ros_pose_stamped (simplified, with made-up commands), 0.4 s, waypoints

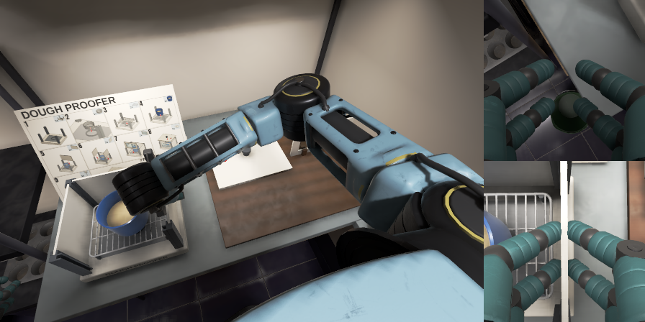R 473 -28 150, 48 -13 -87, -25 -97 0, 0, tips 18 -7 130, 19 8 131, -19 8 131, -19 -7 130. L 462 364 90, 36 -33 -87, -71 -70 -3, 16, tips 19 16 131, 19 -16 131, -19 -16 131, -19 16 131. Base. Head -32 52. Camera 118 -37 659, 53 -33 -79, -52 -85 0
right_pose: {position: {x: 0.4728, y: -0.0282, z: 0.1499}, orientation: {x: 0.959, y: -0.122, z: 0.252, w: 0.033}}
right_gripper: {position: 0.0000}
right_thumb: {thumb_x: 0.0182, thumb_y: -0.0073, thumb_z: 0.1304}
right_index: {index_x: 0.0186, index_y: 0.0076, index_z: 0.1311}
right_middle: {middle_x: -0.0186, middle_y: 0.0075, middle_z: 0.1306}
right_ring: {ring_x: -0.0186, ring_y: -0.0074, ring_z: 0.1304}
left_pose: {position: {x: 0.4616, y: 0.3636, z: 0.0895}, orientation: {x: 0.891, y: -0.377, z: 0.239, w: 0.085}}
left_gripper: {position: 0.0157}
left_thumb: {thumb_x: 0.0186, thumb_y: 0.0162, thumb_z: 0.1308}
left_index: {index_x: 0.0186, index_y: -0.0157, index_z: 0.1310}
left_middle: {middle_x: -0.0186, middle_y: -0.0160, middle_z: 0.1311}
left_ring: {ring_x: -0.0186, ring_y: 0.0159, ring_z: 0.1311}
base: {forward: 0.0000, left: 0.0000, turn_left: 0.000}
head: {pan: -0.551, tilt: 0.901}

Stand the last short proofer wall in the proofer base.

right_pose: {position: {x: 0.4727, y: -0.0280, z: 0.1850}, orientation: {x: 0.959, y: -0.121, z: 0.253, w: 0.033}}
right_thumb: {thumb_x: 0.0182, thumb_y: 0.0102, thumb_z: 0.1211}
right_index: {index_x: 0.0186, index_y: -0.0213, index_z: 0.1134}
right_middle: {middle_x: -0.0186, middle_y: -0.0186, middle_z: 0.1142}
right_ring: {ring_x: -0.0186, ring_y: 0.0178, ring_z: 0.1149}
left_pose: {position: {x: 0.4613, y: 0.3637, z: 0.0896}, orientation: {x: 0.890, y: -0.377, z: 0.239, w: 0.085}}
left_gripper: {position: 0.0164}
left_thumb: {thumb_x: 0.0186, thumb_y: 0.0165, thumb_z: 0.1308}
left_index: {index_x: 0.0186, index_y: -0.0163, index_z: 0.1310}
left_middle: {middle_x: -0.0186, middle_y: -0.0158, middle_z: 0.1311}
left_ring: {ring_x: -0.0186, ring_y: 0.0167, ring_z: 0.1311}
base: {forward: 0.0001, left: -0.0002, turn_left: 0.000}
head: {pan: -0.549, tilt: 0.901}
